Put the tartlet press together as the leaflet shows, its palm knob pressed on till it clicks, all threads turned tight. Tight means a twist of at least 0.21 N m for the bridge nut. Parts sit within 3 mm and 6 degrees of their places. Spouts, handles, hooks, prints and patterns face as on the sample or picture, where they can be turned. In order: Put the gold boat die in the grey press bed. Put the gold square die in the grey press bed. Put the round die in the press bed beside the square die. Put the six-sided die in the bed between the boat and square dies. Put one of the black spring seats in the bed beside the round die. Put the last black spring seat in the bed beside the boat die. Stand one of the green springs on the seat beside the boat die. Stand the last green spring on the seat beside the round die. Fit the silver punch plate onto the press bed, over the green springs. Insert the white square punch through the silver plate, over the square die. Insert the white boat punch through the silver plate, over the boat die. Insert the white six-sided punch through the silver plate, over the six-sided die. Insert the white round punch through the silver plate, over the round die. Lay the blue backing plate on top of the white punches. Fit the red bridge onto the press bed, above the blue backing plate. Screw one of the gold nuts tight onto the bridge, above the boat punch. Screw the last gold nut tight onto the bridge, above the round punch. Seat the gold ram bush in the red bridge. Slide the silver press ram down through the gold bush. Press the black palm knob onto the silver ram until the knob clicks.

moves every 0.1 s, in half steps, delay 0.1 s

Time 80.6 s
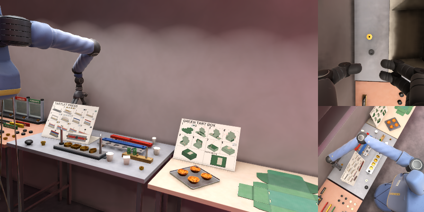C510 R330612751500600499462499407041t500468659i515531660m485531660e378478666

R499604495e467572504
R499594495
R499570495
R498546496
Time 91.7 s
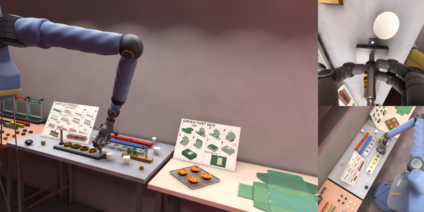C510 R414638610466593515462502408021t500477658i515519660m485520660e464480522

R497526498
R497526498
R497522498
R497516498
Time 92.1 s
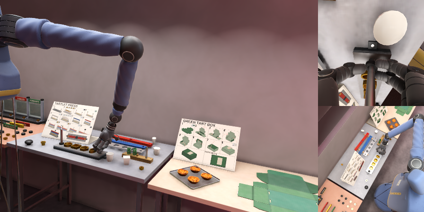C510 R414644610463591517462502408020t500477659i515518660m485519660e464482524

R497510498
R497504498i500498499e499510502
hold
hold
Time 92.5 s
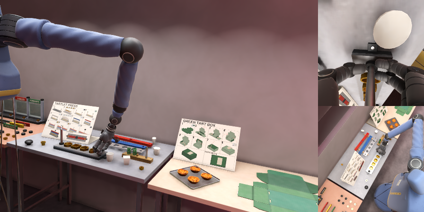C510 R414646610463591517462502408019t500477659i515518659m485519660e464483526

hold
Rt500501500i500499500m500499500
R497500498t500499500i500499500m500499500
Rt500498500i500502500m500502500
R498494499t500497500i500503500m500503500
R497482501t500496500i500505500m500505500
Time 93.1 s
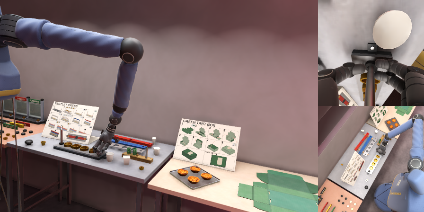C510 R414646610463591517462502408020t500476659i515518660m485519660e464484526

R497470501t500493500i500510500m500509500
R498454499497500494500t500493500i500512500m500509500
R497442498495500485500m500507500
R496432500491500476500i500504500
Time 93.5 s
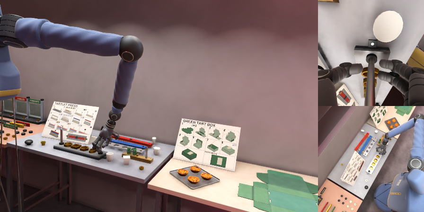C510 R414640610465592516462502408036t500470659i515528660m485527660e464482522

R495426501488500470500
R494420503485500466500i500499500
R496422502486500469500
R499450502491500481500
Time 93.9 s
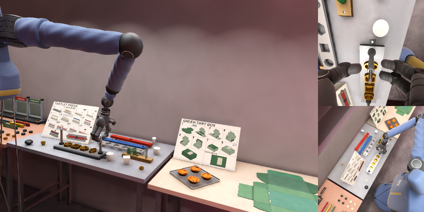C510 R414623610488599508462503408042t500467659i515532660m485530660e463479520

R497480501
hold
hold
R498498499i500500501m500501501
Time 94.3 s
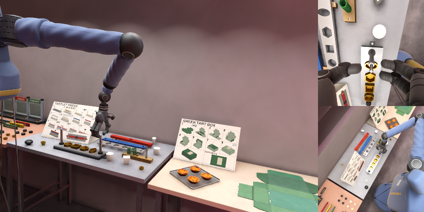C510 R415619610493600505462502408042t500467659i515531660m485530660e464479522

Rt500494507i500507507m500508507
Rt500478516i500525517m500526517
Rt500456519i500545518m500546518
Rt500455512i500549510m500550510
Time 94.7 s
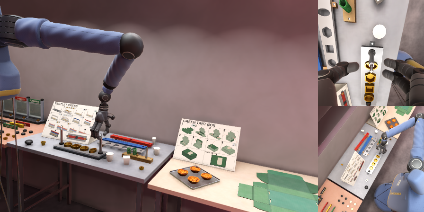C510 R415619610493600505462502408071t500454671i515547673m485547673e464479522

Rt500463502
Ri500516498m500516498
hold
Ri500502500
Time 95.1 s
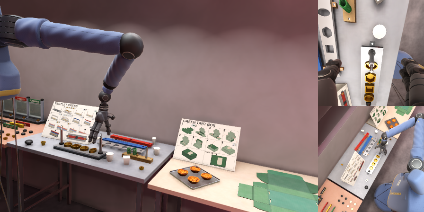C510 R415619610493600505462502408153t500409677i515589678m485590678e464479522

R497494498t500504500i500496500m500495500
R497474498t500512500i500487500m500488500
R498450499i500488500m500488500
R503428499t500510499i500489499m500489499
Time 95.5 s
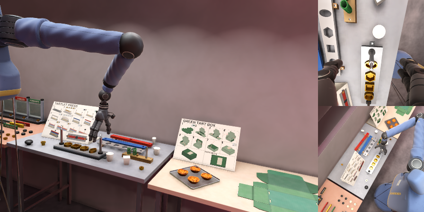C510 R415615610493600505462502408143t500417677i515581679m485581678e464478521

R514424499499500497500t500507500i500489500m500489500
R549460503498500496500t500506500i500488500m500488500
R584504507t500506500i500488500m500487500
R599528509497500498500t500507499i500488500m500488500
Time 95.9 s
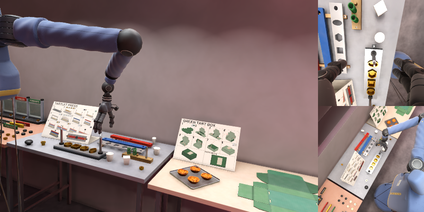C510 R423604610494600505462502408120t500426677i515567678m485568678e463476515

R603530510498500496500t500507499i500488500m500488500
R601530510499500495500t500508500i500488500m500488500
R598530507499500495500t500509500i500488500m500488500
R598528507499500495500t500510500i500488500m500488500
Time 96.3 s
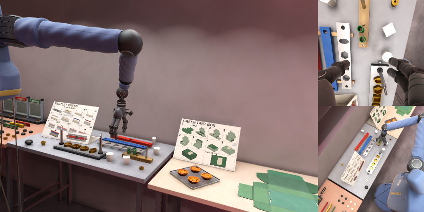C510 R446612613496600502462501407096t500435677i515553678m485553678e463476515

R596530505499500495500t500510500i500488500m500488500
R589534506499500495500t500510500i500488500m500488500e506502534
R578538506499500495500t500509500i500488500m500488500
R545538506t500512500i500488500m500488500
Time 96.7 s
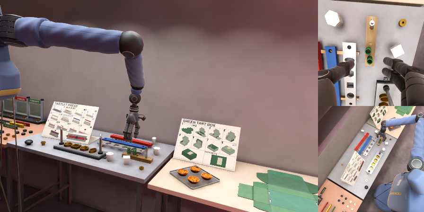C510 R467620614498600501462500407070t500447677i515539678m485539678e464477520

R513536498t500512500i500494500m500495500
R499518497t500512500i500495500m500495500
Rt500512500i500496500m500496500
Rt500512500
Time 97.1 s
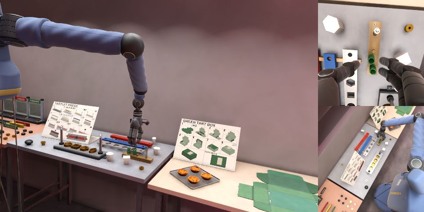C510 R471627615499600500462500407050t500459677i515531678m485531678e464478525

R497498498t500502499i500497499m500497499
Rt500503500i500499500m500499500
R497500501t500502500i500498500m500499500
R496514502t500503500i500501500m500500501
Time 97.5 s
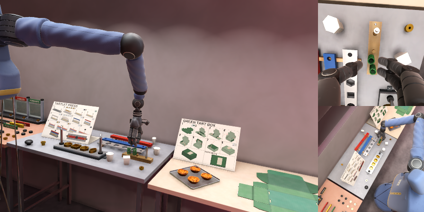C510 R471627615500600501462500407037t500468676i515527678m485527678e464479525

R497530505i500499500m500499500
R498538503t500501500i500501500m500501500
R496538502e502510536
R497530498m500501500
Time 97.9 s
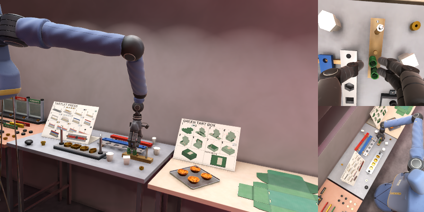C510 R471634616499600500462500407035t500470676i515527678m485527678e464480529

R498516499
R499508495
hold
hold
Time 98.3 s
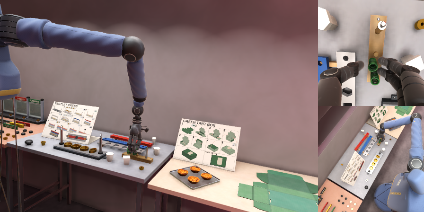C510 R471638616500600501462500407035t500471676i515527678m485528678e464481532

Rt500504500i500496500m500496500
Rm500495500
Rt500505500i500496500m500495500
Rt500504500i500496500m500495500
